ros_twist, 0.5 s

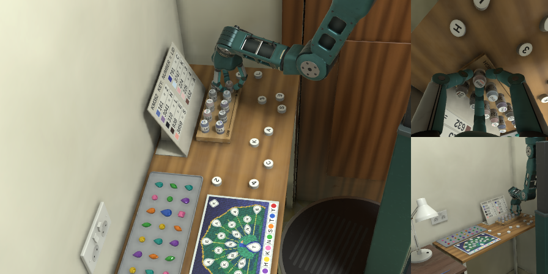R 499 -60 50, 0 0 -100, -69 72 0, 28, tips 0 -23 152, 19 11 152, -19 11 153. Base. Camera -205 1067 1258, 40 -55 -74, -86 -51 -9

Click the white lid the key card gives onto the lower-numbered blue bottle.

twist: {linear: {x: 0.000, y: 0.005, z: 0.048}, angular: {x: 0.00, y: 0.00, z: 0.00}}
gripper: {position: 0.035}
thumb: {thumb_x: 0.000, thumb_y: -0.003, thumb_z: 0.000}
index: {index_x: 0.003, index_y: 0.002, index_z: 0.000}
middle: {middle_x: -0.005, middle_y: 0.002, middle_z: 0.000}
cmd_vel: {linear: {x: 0.000, y: 0.000}, angular: {z: 0.000}}
